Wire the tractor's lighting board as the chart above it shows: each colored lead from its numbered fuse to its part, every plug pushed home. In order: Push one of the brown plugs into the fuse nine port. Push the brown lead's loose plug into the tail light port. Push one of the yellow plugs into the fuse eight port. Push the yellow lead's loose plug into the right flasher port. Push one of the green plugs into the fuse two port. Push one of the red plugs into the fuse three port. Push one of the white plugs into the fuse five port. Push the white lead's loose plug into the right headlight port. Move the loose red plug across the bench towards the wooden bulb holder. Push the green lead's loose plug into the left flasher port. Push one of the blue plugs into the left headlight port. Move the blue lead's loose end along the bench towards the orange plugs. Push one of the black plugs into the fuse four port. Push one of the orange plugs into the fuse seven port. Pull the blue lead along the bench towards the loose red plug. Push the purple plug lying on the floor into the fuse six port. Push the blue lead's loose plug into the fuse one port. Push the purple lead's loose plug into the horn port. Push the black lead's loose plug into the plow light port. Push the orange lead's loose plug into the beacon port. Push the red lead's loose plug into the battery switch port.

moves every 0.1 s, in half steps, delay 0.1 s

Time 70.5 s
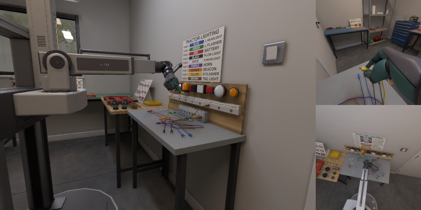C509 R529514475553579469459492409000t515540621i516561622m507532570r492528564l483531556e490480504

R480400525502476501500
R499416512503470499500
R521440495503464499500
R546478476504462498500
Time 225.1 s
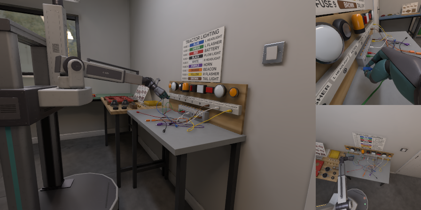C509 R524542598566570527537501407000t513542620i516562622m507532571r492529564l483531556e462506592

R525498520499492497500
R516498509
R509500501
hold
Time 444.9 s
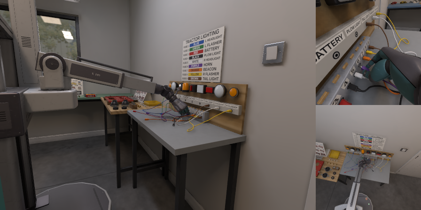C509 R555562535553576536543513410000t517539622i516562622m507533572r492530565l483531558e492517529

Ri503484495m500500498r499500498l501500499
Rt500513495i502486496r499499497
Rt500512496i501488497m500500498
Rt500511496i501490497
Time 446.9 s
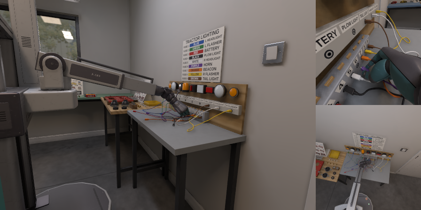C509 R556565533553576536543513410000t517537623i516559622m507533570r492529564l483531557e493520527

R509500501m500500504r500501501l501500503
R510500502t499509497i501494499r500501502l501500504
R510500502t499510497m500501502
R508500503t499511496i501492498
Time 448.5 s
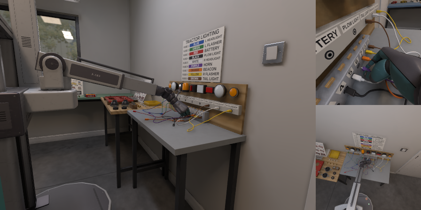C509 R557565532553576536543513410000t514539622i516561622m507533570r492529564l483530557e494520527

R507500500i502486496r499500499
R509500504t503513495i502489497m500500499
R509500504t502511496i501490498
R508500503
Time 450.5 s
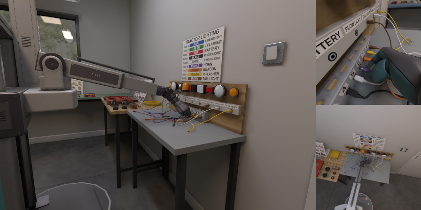C509 R558565533553577536543513410000t512538623i516560622m507533573r492530566l483531559e496520528

Rt503510497i501493498r500500501
Rt503512496i501490498m500501500r500500498l501501501
Rt503514495i502488497m500500498r500500496l501501498
Rt504519492i503482494
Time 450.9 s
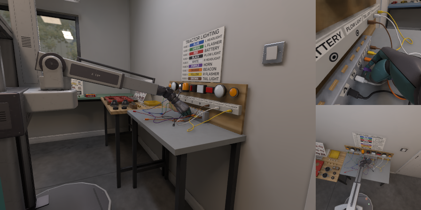C509 R559565533553577536543513410000t513538622i516560622m507533574r492530568l483531561e496520528

Rt505522490i504480493m500499497r499500496l501500498
Rt504520492i503482494
R502500501t504519492m500500497r500499497
R498500499t505520491i500481493
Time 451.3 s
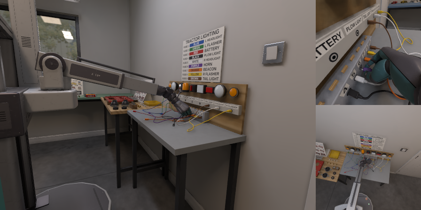C509 R559565533553576536543513410000t512539622i518559622m507533572r492530565l483531558e496520528

R493500495t505515494i501487496l500500499
R490502493t504510497i501492498
R491500496l501500500
R494500498t503511496i502490497l501500501
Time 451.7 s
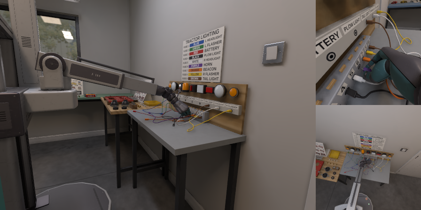C509 R557565532553576536543513410000t513538622i516561622m507533570r492529563l482531556e495520527

R498500499
hold
Rt502513495i502487497m500500501
Rt502517493i502483495
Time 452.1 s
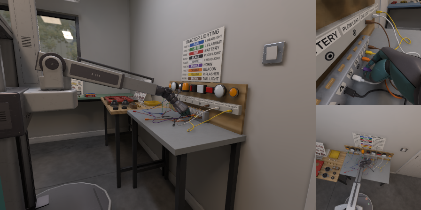C509 R557565532553576536543513410000t513539622i517561622m507533570r493529563l483531557e494520527

Rt502518492i502482494
Rt503516494i502485496m500500499
Rt503513495i502488497
R503500499t503512496i502489497
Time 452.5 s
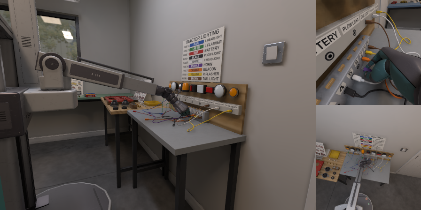C509 R557565532553576536543513410000t513539622i517560622m507533571r493529563l483531557e494520527

R507500500t502511496i501491498
R513500502t502509496i501493498m500500501r499501500l501500502
R515500503t501509497i500494499m500500503r499501501l501500503
R512500504t501508497i500495499m500500504r499501503l501500504
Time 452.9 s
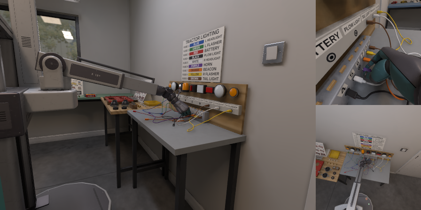C509 R559565533553577536543513410000t513538623i517560622m507533571r492529565l483531558e496520527

R508500503t503508498m500500505l501500504
R508500503r500500502l501501504
Rt505510497i501493498l501501502
Rt504511496i501492498m500501500r500500498l501500500
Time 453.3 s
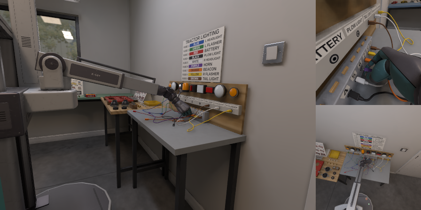C509 R560565533553577536543513410000t512537623i516560622m507533575r492530568l483531561e497520528

Rt503512496i501491498m500500498r500500496l501500499
Rt504517494i502486496l501500498
Rt505522491i503480494m500499498r499500496
R498502499t505520492i503483495m500499498l501500499
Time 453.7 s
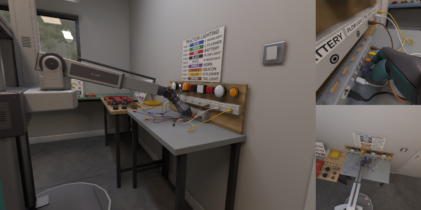C509 R560565533553577536543513410000t512538623i516559622m507533573r492529566l483531559e497520528

R492500497t505517493i503485496m500500497l500500499
R493500495t504514495i502491497m500500497
R498500496t503509497i500496499m500500501r500500499l501500501
R502500497m500500504r500500502l501500503
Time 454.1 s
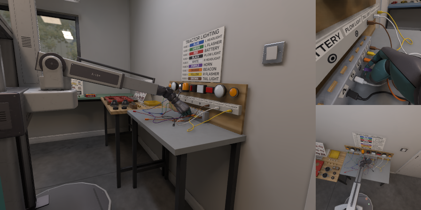C509 R559565532553576536543513410000t513537623i517559622m507533570r492529564l482531557e496520527

R506500499m500500505r500500503l501500504
R509500501m500501505r500500503l501501504
R510500502
R508500503
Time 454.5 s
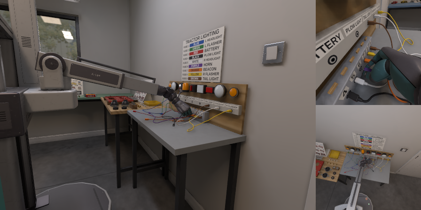C509 R560565532553577536543513410000t514538623i516560622m507533575r492529568l483531561e497520527

R508500503m500500502r499500501l501500502
Ri501493498
Rt503510497i501492498m500500501r500500499l501500501
Rt503512496i501491498m500500499r500500497l501500499
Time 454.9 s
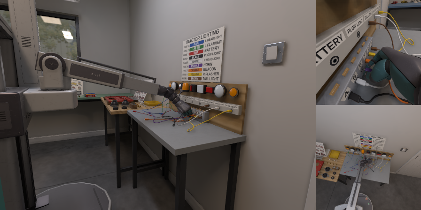C509 R560564533553577536543513410000t513538623i516560622m507533576r492529570l483531562e498520527

Rt503517494i502486496m500499497r500500496l501500498
Rt504522491i503480494m500499497r500500496l501500497
R502502501t504519492i503483495m500499496r500500496
R496500499t504516494i502487496r500500496l501500498
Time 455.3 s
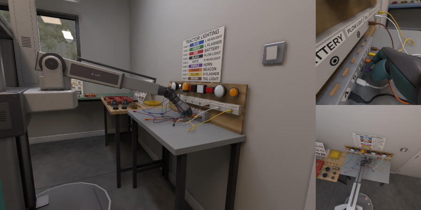C509 R561564533553576536543513410000t512538623i516559622m507533574r492529566l483531559e498520527

R492500497t504514495i502490497m500500497
R494500498t503510497i501494499m500500499
Rt503509497i501495499m500500503r499500501l501500503
Ri500496499m500500505r499500503l501500504
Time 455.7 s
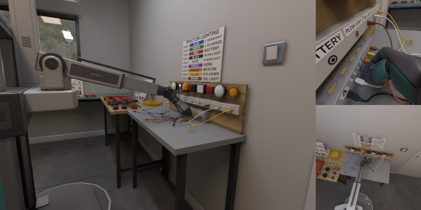C509 R559564532553576536543513410000t513537623i517559622m507533572r492529565l483531558e497520527

R502500501t502508497i500496499m500501506r499501504l501501505
R506500502m500501505r499501504l500501505
R509500504t502509497i501494499
R509500504
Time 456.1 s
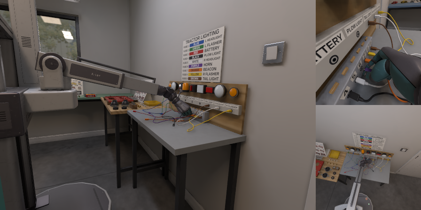C509 R560564533553576536543513410000t514537623i516560622m507533577r492530570l482531563e497520527

R508500503r500500499l501500501
hold
Rt503510497i501493498r500500498l501500500
Rt503511496i501492498m500500499r500500497l501500499
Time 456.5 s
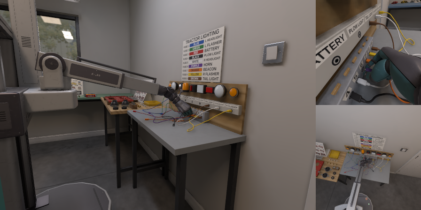C509 R561564533553577536543513410000t513537623i516560622m507534577r492530571l482531563e498520528

Rt503512496i501491498m500499498r500499496l501500498
R502500501t504517494i502486496m500499497r500499496l501500498
R494498498t504521491i503481494m500499497r500500496l501500498
R486494495498502499500t504519492i503484495m500499496r500500496l501500498
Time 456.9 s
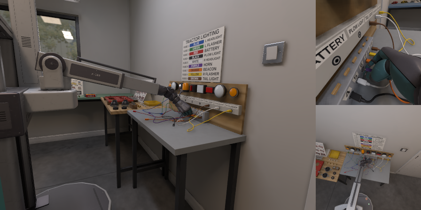C509 R561564533553576536543513410000t513538623i516559622m507533576r492529568l482531561e498519528

R480490494496502499500t503515495i502489497m500499496r500500496l501500497
R473486496496504499500t502509497i500495499m500500498l501500499
R468482500496504499500m500500502r499500500l501500502
R466478503496504499500m500501504r499500503l501500504
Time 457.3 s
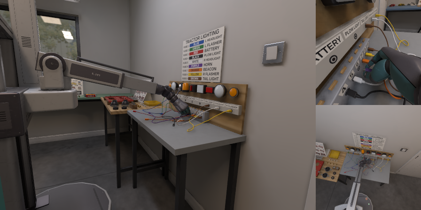C509 R555561532555577533541510409000t513537623i517559622m507533572r492529565l483531558e492517529

R463476508494504498500m500501504l501500505
R458476515494504498500t502509497m500501504r500501502
R459482520493504500500
R461488524493504500500
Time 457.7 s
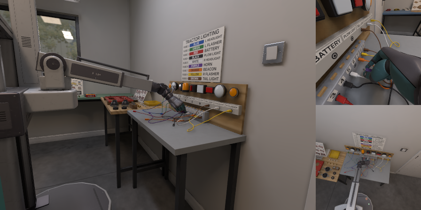C509 R546556535556578528538505408000t513537623i516559622m507534576r492530569l483530562e484514533

R465496526494504498500
R467502530494504498500
R471512528494504498500
R476520527494504498500
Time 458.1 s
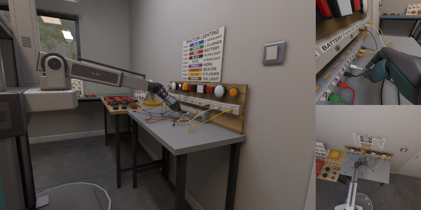C509 R539557540559578522535500406000t513537623i516559622m507534577r492530570l483530562e477515540

R481528523494504501500
R486532520494502501500
R491534516496502499500
R496534512496502499500
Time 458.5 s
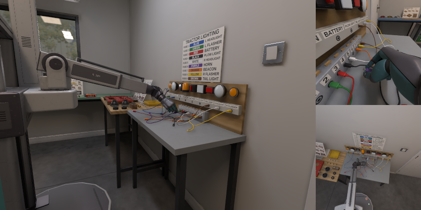C509 R535563545559578518533496406000t513537623i516559622m507534577r492530570l483530562e475521546

R500532507497502501500
R501526506
R501518503500502500500
R502512501498502499500t501506498i501496499r499500500
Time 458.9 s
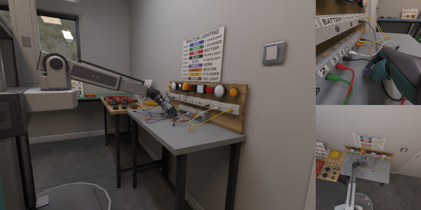C509 R535568546560578516532495405000t513537623i516559622m507534577r492530570l483530562e475526548

R501508498t500502500i500499500r499500500l500500501
R501508498t500499500i500501500m500500499r501500500l500500499
Rm500500499r500500499l501500500
Rt499499500m500500499l501500500
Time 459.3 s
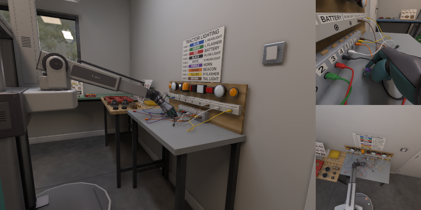C509 R535569546560578515532494405000t515537623i516561622m507534576r492530570l482530562e475527548

Rt498498500i500501500m500500501
R504504501t498495500i499503500m500500501
Rt498489500i499507501m500501504r500500503l500501502
R504500501t499485499i499509501m500501507r500501503l500501504
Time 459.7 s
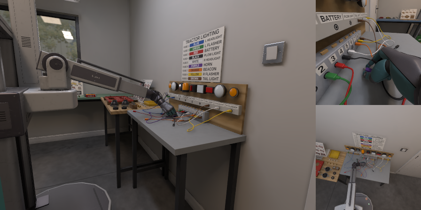C509 R535569546560578515531494405000t515535622i516565623m507534578r492530570l482530562e475527548

R502490501t499485499i499505500m500502507r500501503l500501505
R497482501t499489499i500501500m500502506r500501503l500502504
R483480500497500501500t501500500i500498500r499501503l500501502
R468484500496500499500t501504501l500501502
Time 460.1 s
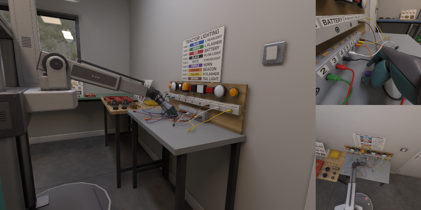C509 R535567546560578515531494405017t514521621i515569623m507536585r492531575l482532567e475525548

R463486501496500499500t501505501r500500502l500501502
R460486501496500499500t500504500
R460486501497500498500t500502500r500500501
R466488500497500498500r500500501
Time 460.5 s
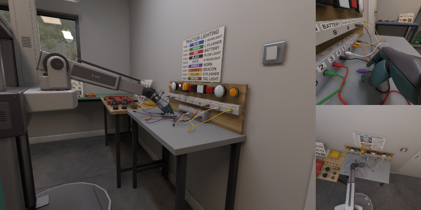C509 R525563546561578512532490406011t515526622i515568623m507536586r492531577l482533569e465523549

R481494499
hold
Rl501500502
hold
R504500501499498502500l500500501
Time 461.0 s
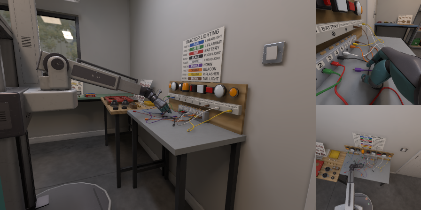C509 R522562546562578512531489406011t515526622i515568623m507536586r492532578l482533570e463522549

R516502499499490502500
R528506495500484500500
R533510494500480500500
R532514496500480500500t500502500i500497500
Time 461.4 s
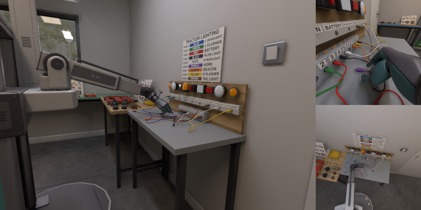C509 R526563546560578516539489409011t515526622i515568623m507536586r492532579l482533570e465523545

R527518497500480500500t500505500i501494499
R522522496500482500500t500505500i501494499
R515526496500486500500t500505500i500497500
R509524497500492500500t500505500i500501500
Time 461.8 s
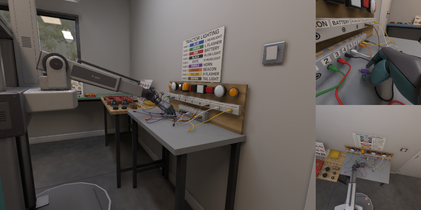C509 R531567545557579523550489414004t515530622i516563622m507536586r492532579l482533570e468526541

R504516498t500505500
R503508499t499504500i500498500
R503508499t498503500i501496499
R503508499t497503500i500495499
